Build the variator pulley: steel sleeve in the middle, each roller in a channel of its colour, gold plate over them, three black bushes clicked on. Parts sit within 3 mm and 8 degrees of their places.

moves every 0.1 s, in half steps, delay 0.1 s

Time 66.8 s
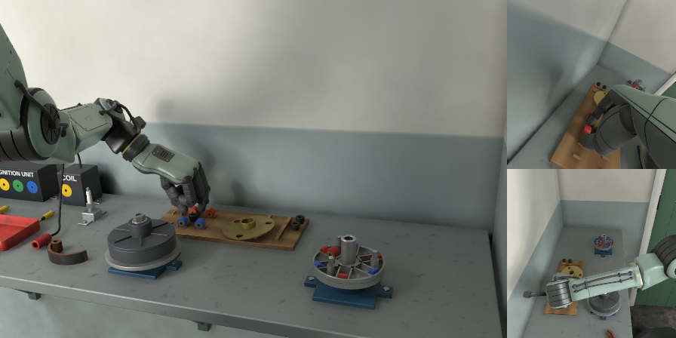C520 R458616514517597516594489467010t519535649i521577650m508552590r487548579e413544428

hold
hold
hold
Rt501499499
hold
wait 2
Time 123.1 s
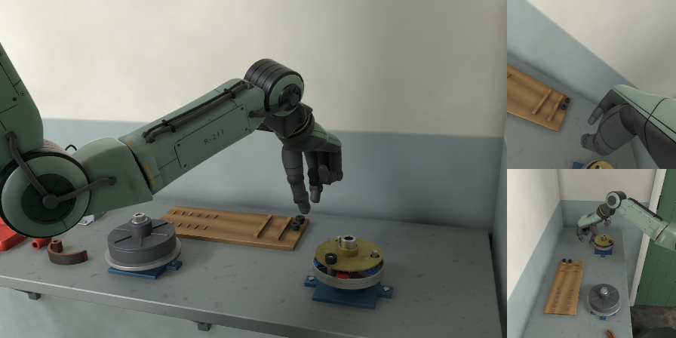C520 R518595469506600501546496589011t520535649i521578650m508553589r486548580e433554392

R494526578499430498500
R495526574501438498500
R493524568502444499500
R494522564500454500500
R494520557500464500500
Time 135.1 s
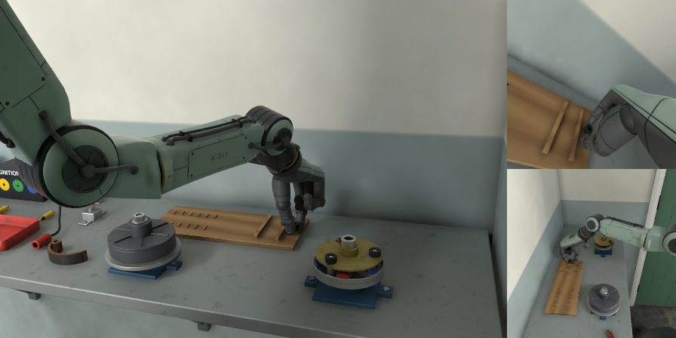C520 R513616492502600503552497585011t519535649i520579650m508552589r486548579e438550403

Ri501494500
Rt500504500i501493500
Rt500501499i500497499
Rt501505499i501494498m500500498r500500498
R500494500t501507498i501494497m500500496r500500496
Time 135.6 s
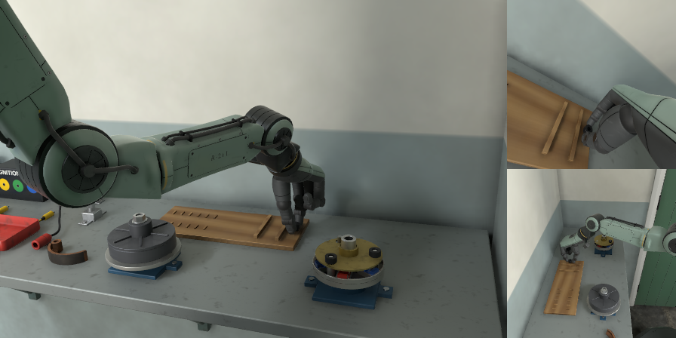C520 R513616492502600503552497585005t519538649i521572651m508552589r486548579e438550403

R500482500t501508498i501494498
R503468487m500500496r500500496
R510452466m500500496r500500497
R522448441m500500496r500500497
R533456413t500506499m500500496r500501497
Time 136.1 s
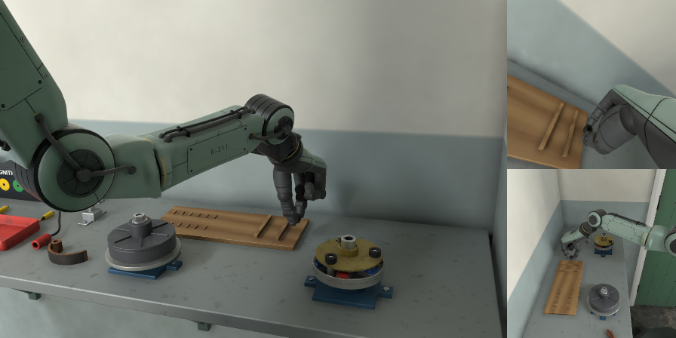C520 R515608487502600503552496585004t520539648i521572650m508552583r486548574e437552399

R540466394
R545474387i501493498m500500497r500501498
R540480394m500501497r500501498
R534486410
R526490435
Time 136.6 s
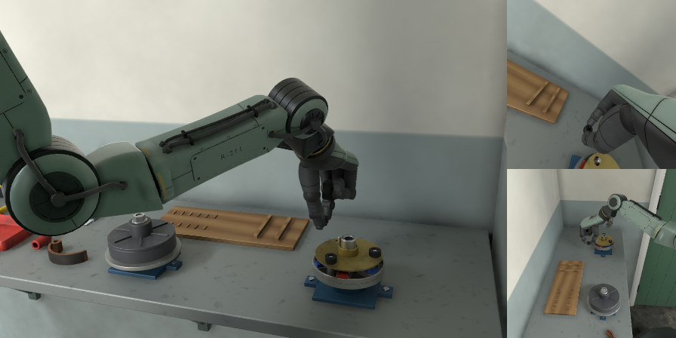C520 R526600459502600504552496585005t519539649i521572650m508553578r486550570e437553390

R516494460
R509498479
R504498491
hold
hold
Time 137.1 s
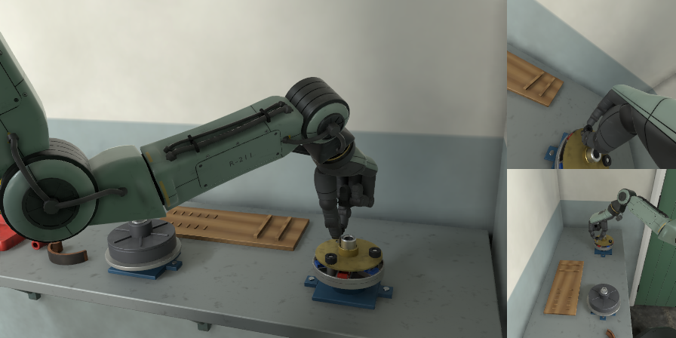C520 R529599450502600503552497585005t519539649i521572650m508553578r486550570e438553388

R500500500
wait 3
R502506499498500501500t502507498i501494499r500501499
R502512501497500503500
R501516502
R500516500
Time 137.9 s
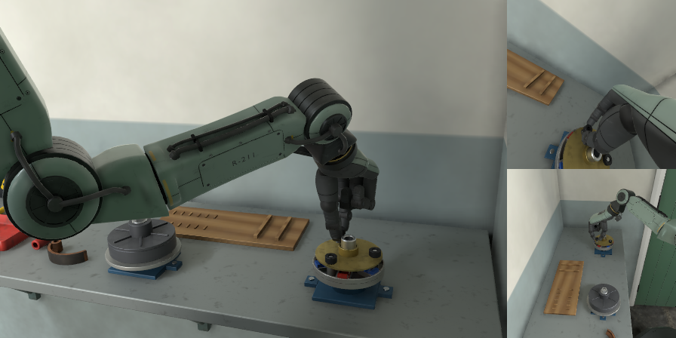C520 R530600450501600501552499585004t520540649i521573651m508553577r486551569e439553389

R500512500
hold
R498500501
Rt500506499i501493498
hold
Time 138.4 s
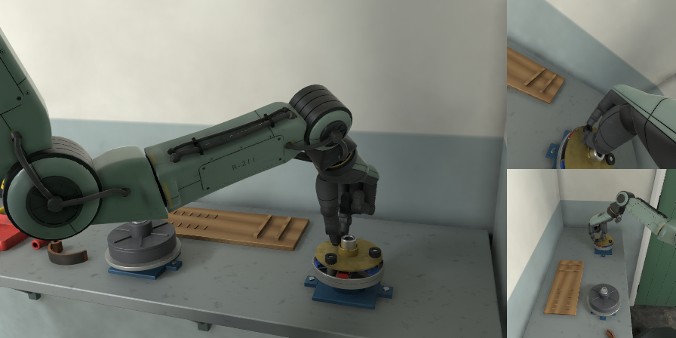C520 R530602450501600501552499585004t520539649i521572651m508553577r486551569e439553389

R500500500
hold
hold
Rt500503499i500497499
Rt500500499i500499500
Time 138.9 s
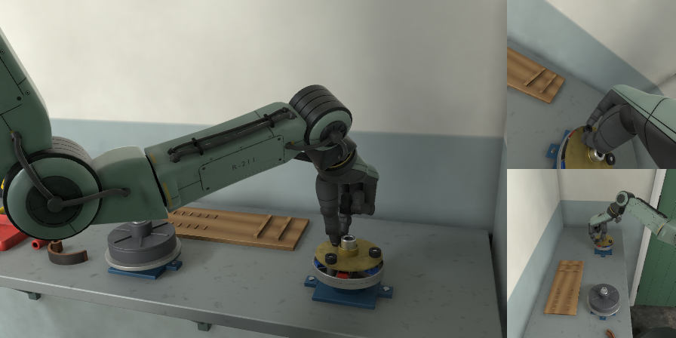C520 R530602450500600501552499585005t520539649i521572651m508553577r486551569e439553389

Rt500499500i500501500
hold
Rt500499500i500501499
Rt500499500i500501500
Rt500495500i499505500
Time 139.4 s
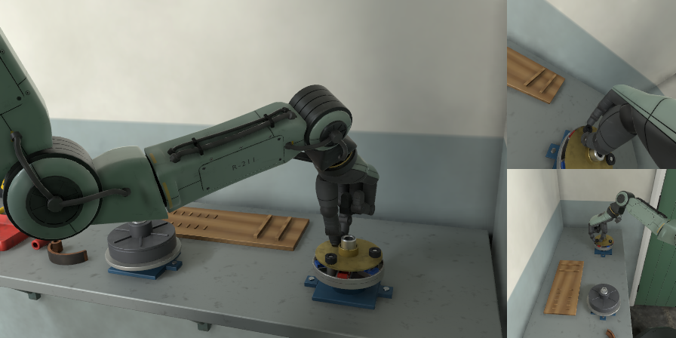C520 R530602450500600501552499585007t520537649i521574650m508553577r486551569e439553389

Rt500496500
Rt500499500m500498504r500498504
Ri500501500m500497505r500499506
R500494500m500499508r500499506
R500482500i500499500m500501506r500499506
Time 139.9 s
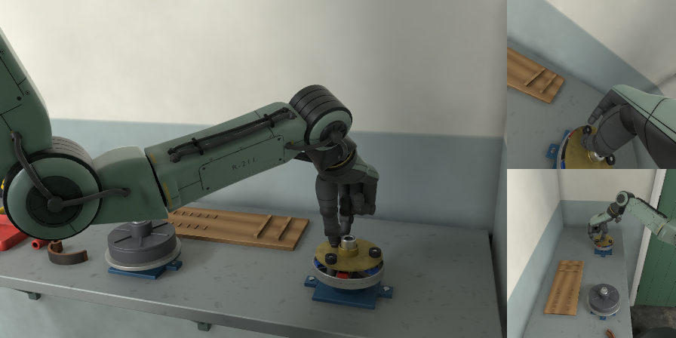C520 R530602450500600501552499585011t520534649i521578651m508551583r486550574e439553389

R498474501500492500500m499501505r500499505
R499474502498476501500m499501504
R501482502498470501500r500500502
R502488499498476501500m500501502
R500494500499484502500
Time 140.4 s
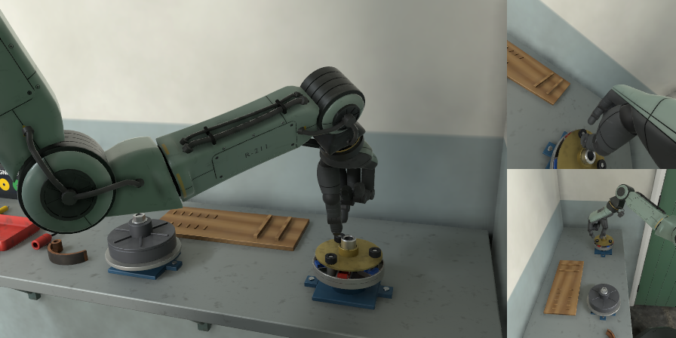C520 R530596451501600500537499593011t520535649i521578651m508552589r486549579e443552390

Rm500500501
hold
hold
hold
Rt499504500i500495500
Rt500506500i501493500
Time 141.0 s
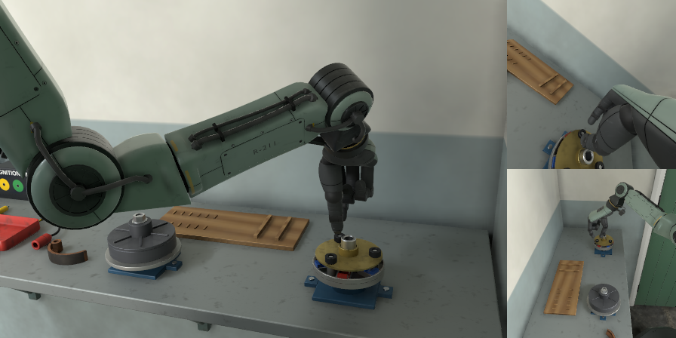C520 R529596451500600500533500594011t520535649i521578651m508552590r486549579e445551390

Ri501493500
Rt500505500i501493500
Rt500505500i501493500
Rt500505500i501493500
Rt500505500i501494500
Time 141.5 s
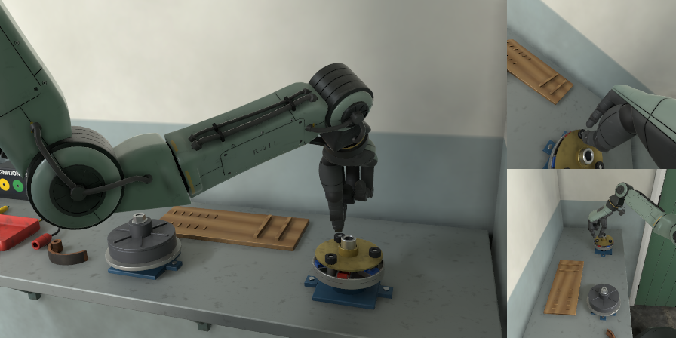C520 R529596451500600500533500594000t520542649i522568651m508552590r486549579e445551390

Rt499505500i500496499
R500504500t500505500
R500514500t500503499i500496499
R500520500t501504498i501495498m500500497r500500498
R500522500t500504498i501494498m500500496r500500496
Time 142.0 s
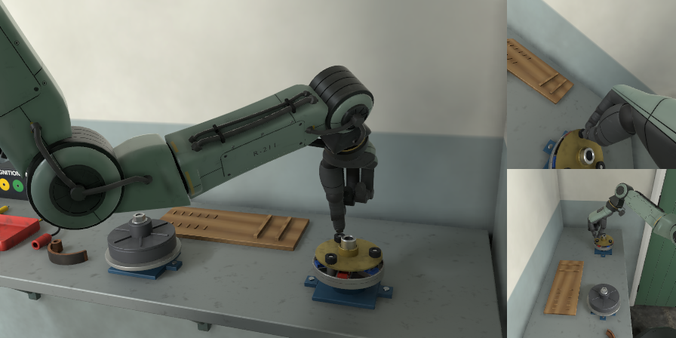C520 R529597451500600500533500594000t519547649i522564651m508552590r486549579e445551390

R500522500
R500520500m500500496r500500497
R498524499t501508498i501493498r500501498
R498530499t501511497i502490497m500500496r500500497
R500532500i502489496m500500496r500501497
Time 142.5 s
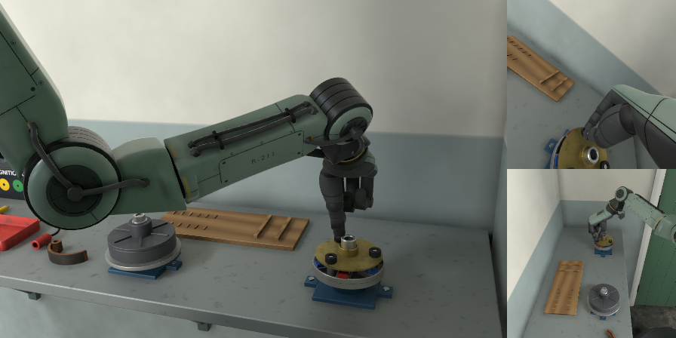C520 R530600451500600501533499594000t519547649i522561650m508553584r486549575e445551390

R500532500i502490497r500501497
Rm500500496r500501497
Ri502489496r500501497
Ri501490497m501501497r500501497
R498524499
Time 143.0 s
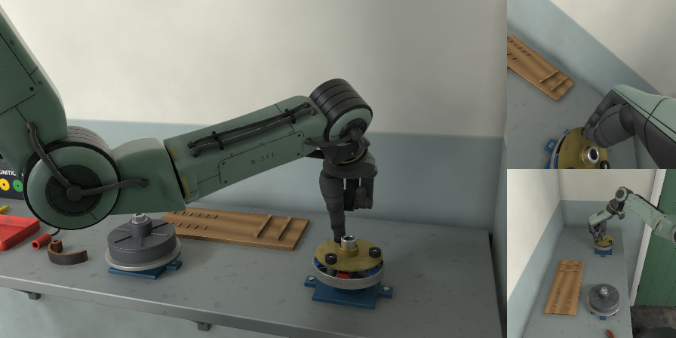C520 R530601451500600500533499594000t520547649i524561650m508553578r486551569e445551390

R498514499m500501498r500501498
R503492495t500506499i500496499m500500501r500500501
R509466487500500500500t500505499i500498499m500499504r500499504
R523456471t500505499i500499500
R539472450t501503499i500501500m500499506r500498505
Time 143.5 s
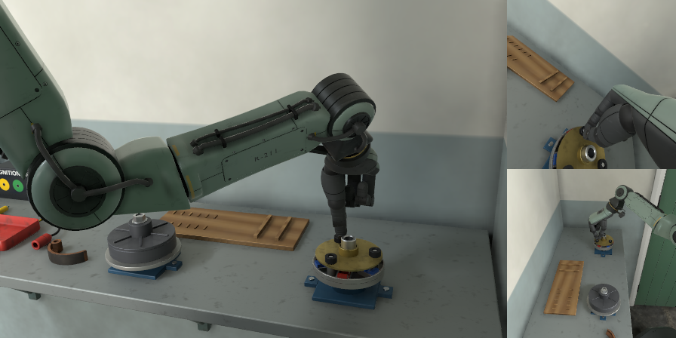C520 R531596449500600500533500594000t519546649i523561650m508553579r486551570e447550389

R545498445m499500506r500498506
R545518451t501505499i500499500m499500506
R531530467i500501500m500500505r500499504
R513528486t500506499i500499500m500500503
R499524498t501509498i501493498m500500497r500501497
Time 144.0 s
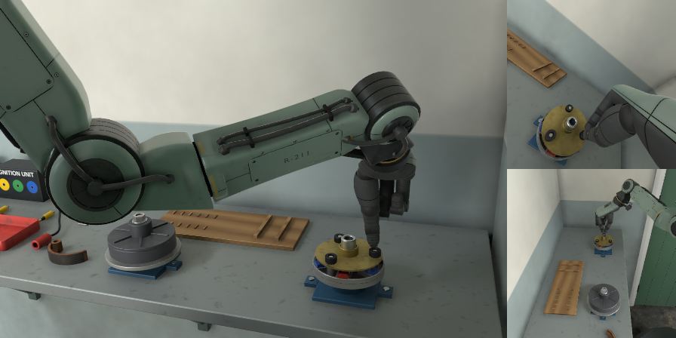C520 R541598437500600500533500594000t519547649i522563650m508552587r486548577e453548387

R496522499t501505498i501495498r500500497
R498524499r500501497
R498530501t501502500i500499500m500500501r500500501
R498532501t501503500i500499500m500500503r500500502
Rt501504499i500499500r500500503
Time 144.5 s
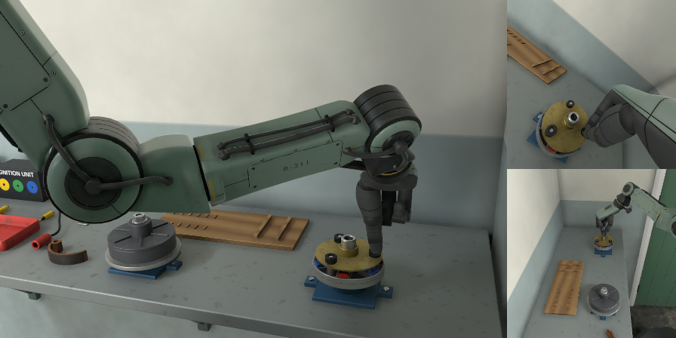C520 R542601437501600501533499594000t519548649i523561650m508552584r486549575e453548387

Rt501503499m500500502
Rt501505498i501495498
Rt501509497i501492497m500500498r500500499
R496524499t502512496i502489496m500500496r500500497
R496512499
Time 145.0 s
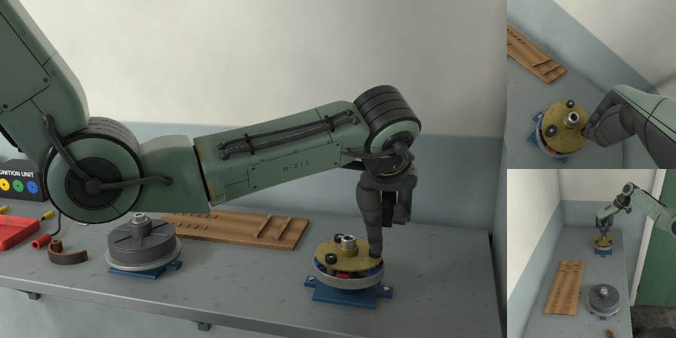C520 R542601437501600501533499594000t519549649i522563650m508552586r486549577e453548387

R491492498m500500496r500500497
R483466498m500500496r500501497
R463456493r500501497
R435470488m501500496r500501497
R424498487m501500497r500501497
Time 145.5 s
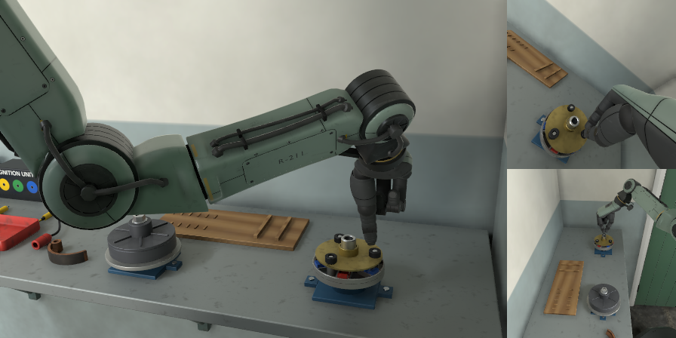C520 R536594436500600500533500594000t519549648i523563650m508552580r486550572e446551385

R433520491m500501497r500501497
R457532495m500501498r500501497
R482530496m500501498r500501498
R496526499t502508498i501492498m500501498r500501498
R500524500t501504499i500496499m500500501r501500500
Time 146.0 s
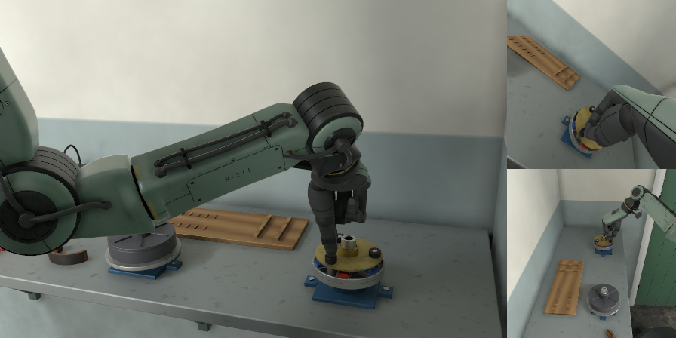C520 R523600433500600500533500594000t519549648i523563650m508554576r486551568e435554383

R500522500t501505498i500495498m500500504r500499503
R498528501t501510497i501490497
R500532500t502512496i502489496m500500501r500500501
Rt502512497m500500498r500501498
hold
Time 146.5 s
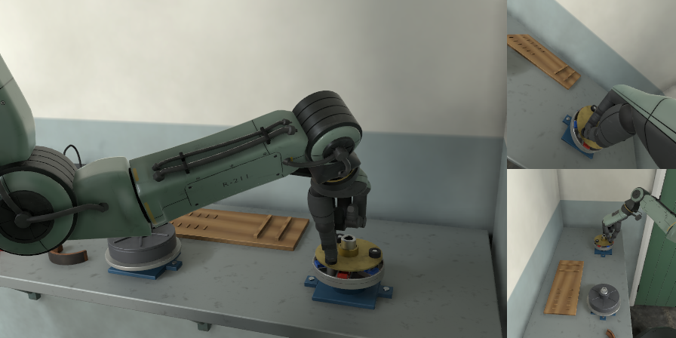C520 R524601433501600501533499594000t519549648i523561650m508554579r486551570e436554383

Rm500500498
hold
R498524501t502508497i501492497
R498512501t501496499i499505500m500499505r500498505
R498484501t501482500i497519500m500500507r500497509
R498446499t501478500i497523500m500497510r500499508
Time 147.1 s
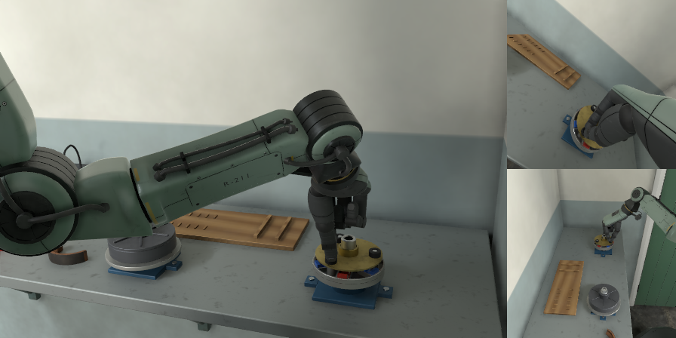C520 R524601433500600500533500594000t519549648i523563650m508553577r486551569e436554383

R491414496r500499507
R479408491m500499505
R479424489r500499503
R485452491
R493476496m499501502
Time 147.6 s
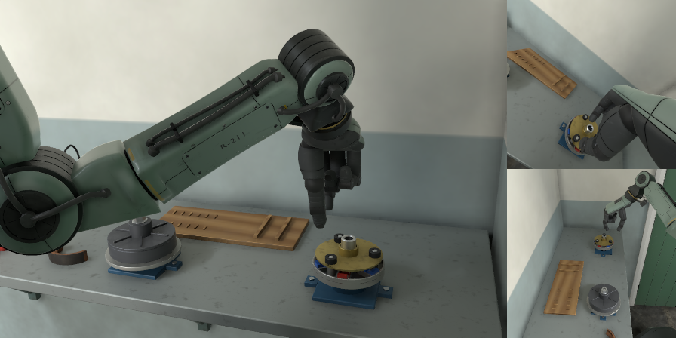C520 R520581432501600500533500594022t520527648i520585650m508551588r486549579e436554383

R498490499
hold
hold
hold
hold
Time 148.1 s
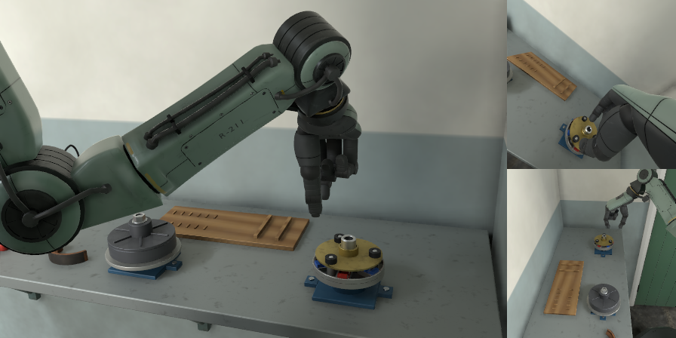C520 R519578431500600500533500594023t520526648i520586650m508552589r486548580e437554383

hold
hold
hold
hold
hold
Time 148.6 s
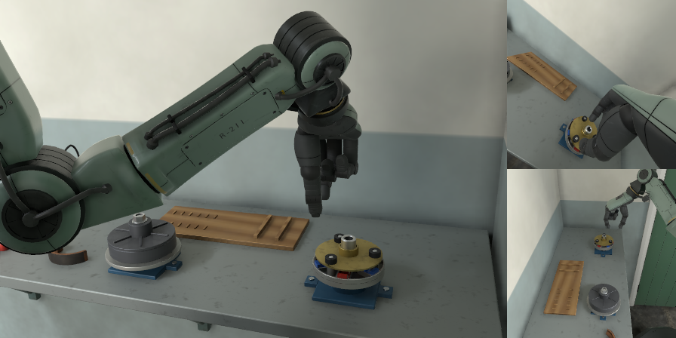C520 R519578431500600500533500594023t520526648i520586650m508552590r486548580e437554383

hold
hold
hold
hold
hold
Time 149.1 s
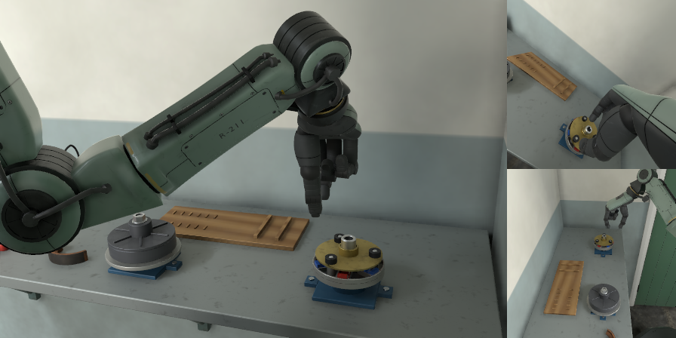C520 R519578431500600500533500594023t520526648i520586650m508552590r486548580e437554383

done
